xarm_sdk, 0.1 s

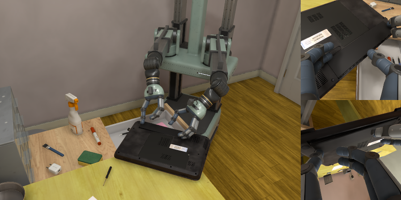R 835 137 315, 58 40 -71, -22 92 33, 31, tips 0 -65 148, 12 -18 133, -12 -18 134. L 832 234 295, 61 -49 -63, -57 -82 8, 68, tips 0 42 145, 12 -41 147, -12 -46 146. Camera 1652 530 1000, -74 -38 -55, -46 89 1
right.set_servo_cartesian([834.9, 137.0, 315.1, 154.9, 38.3, 177.1])
right.set_gripper_position(207)
right.move_thumb(0.0, -65.5, 148.3)
right.move_index(11.5, -17.6, 132.9)
right.move_middle(-11.5, -17.6, 133.7)
left.set_servo_cartesian([831.9, 234.2, 295.2, 172.3, -50.9, -28.7])
left.set_gripper_position(458)
left.move_thumb(0.0, 41.9, 145.3)
left.move_index(11.5, -40.8, 146.6)
left.move_middle(-11.5, -45.5, 145.5)

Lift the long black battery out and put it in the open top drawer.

right.set_servo_cartesian([833.0, 153.9, 316.5, 152.0, 38.2, 177.1])
right.set_gripper_position(105)
right.move_thumb(0.0, -22.0, 150.5)
right.move_index(11.5, -18.0, 132.7)
right.move_middle(-11.5, -17.7, 133.7)
left.set_servo_cartesian([830.0, 224.6, 286.8, 167.8, -50.5, -26.7])
left.set_gripper_position(354)
left.move_thumb(0.0, 42.2, 145.3)
left.move_index(11.5, -41.0, 147.0)
left.move_middle(-11.5, -1.8, 135.1)
